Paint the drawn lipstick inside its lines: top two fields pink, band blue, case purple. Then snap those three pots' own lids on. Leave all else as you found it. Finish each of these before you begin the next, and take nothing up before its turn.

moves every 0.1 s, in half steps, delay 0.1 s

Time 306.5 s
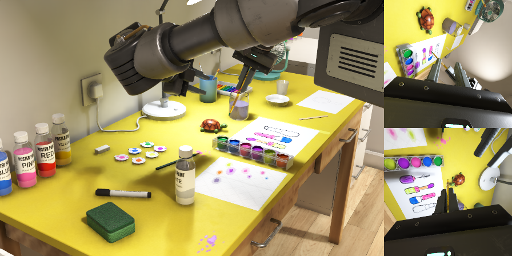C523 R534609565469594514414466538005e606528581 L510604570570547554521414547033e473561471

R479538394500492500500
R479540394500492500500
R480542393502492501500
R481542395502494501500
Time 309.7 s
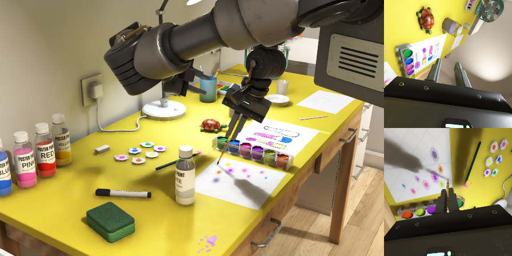C523 R525626529466593512412464531005e587541564 L510604570570547555521414547033e473561471

R540458529500502500500
R559456544500504500500
R569458552500506500500e552456551
R572468554500506497500e551446548
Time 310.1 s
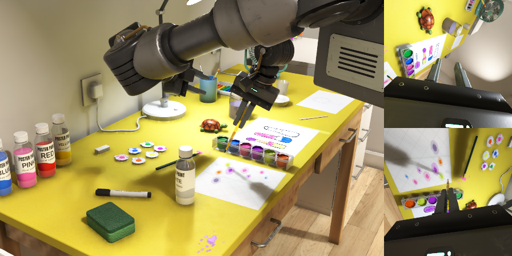C523 R532618534466593512413464532005e592536571 L509604569570546555521414547033e473561471

R570478550500506497500e554454545
R556490539
R539498528
R520502516
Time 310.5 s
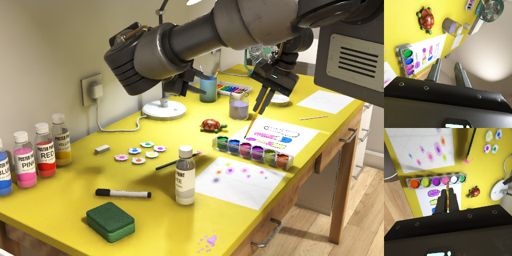C523 R545613543467594513414465536005e603528580 L510604570570547555521414547033e473561471

hold
R500500500500502500500
hold
hold
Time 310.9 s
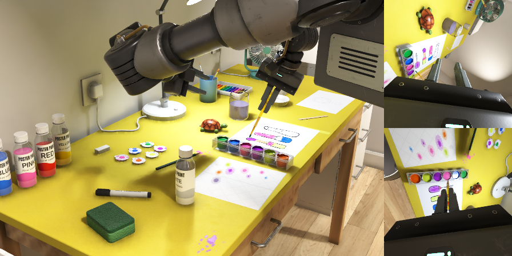C523 R548614545468594513414465536005e606528581 L510604570570547555521414547033e473561471

hold
R488512503
R476526501
R480544499
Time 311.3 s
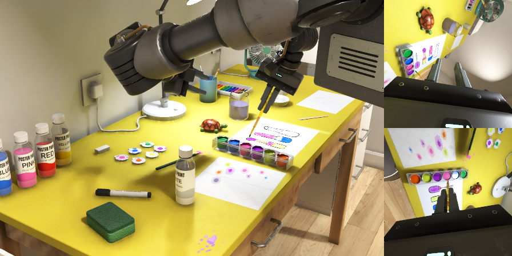C523 R547614546468594514414465536005e605528581 L510604570570547555521414547033e473561471

R491552498500498500500
R498540496
hold
R502502497
